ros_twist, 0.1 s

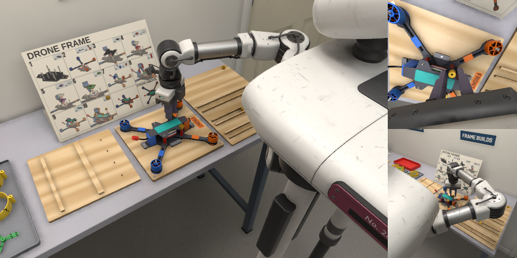R 661 80 75, 1 0 -100, 52 -85 0, 24. Base. Camera -48 486 800, 58 -41 -70, -56 -83 2

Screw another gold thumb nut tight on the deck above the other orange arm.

twist: {linear: {x: -0.002, y: -0.002, z: 0.005}, angular: {x: 0.00, y: -0.02, z: 2.24}}
gripper: {position: 0.024}
cmd_vel: {linear: {x: 0.000, y: 0.000}, angular: {z: 0.00}}
